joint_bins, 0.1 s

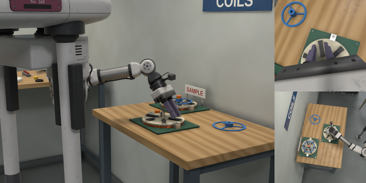R joints -61 83 82 113 75 69 31, 714 -90 49, 9 -58 -81, -99 -16 1, 28. Torso joints 579. Base. Camera -518 -915 441, 75 63 -20, 64 -77 0

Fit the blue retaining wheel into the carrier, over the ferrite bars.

136 131 128 124 131 125 120 135 128 128 128 128
